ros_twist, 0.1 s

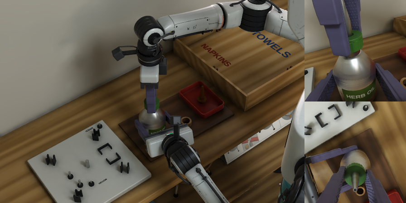R 557 -40 957, 0 0 -100, 44 -90 0, 43. L 559 -42 877, 71 -60 -37, -65 -76 0, 79. Base. Camera 48 831 2013, 35 -60 -72, -88 -47 -3

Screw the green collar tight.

right_twist: {linear: {x: 0.000, y: 0.000, z: 0.000}, angular: {x: -0.03, y: 0.03, z: -2.17}}
right_gripper: {position: 0.033}
left_twist: {linear: {x: 0.000, y: 0.000, z: 0.000}, angular: {x: 0.00, y: 0.00, z: 0.00}}
left_gripper: {position: 0.069}
cmd_vel: {linear: {x: 0.000, y: 0.000}, angular: {z: 0.00}}
